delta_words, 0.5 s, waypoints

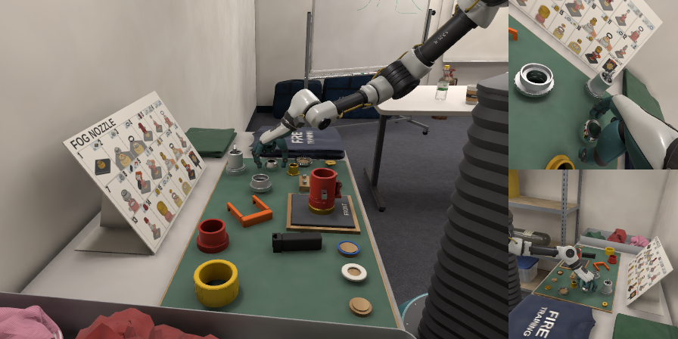R 47 455 1035, 0 100 0, -99 0 12, 62, tips 15 8 124, 24 85 126, 6 86 125, -10 40 66, -21 39 59. Base. Camera 490, -1 42 91, 100 2 0

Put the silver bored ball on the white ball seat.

R right 0 close 17t500509500i500492500m500490500r500501499l501500499 B500500500
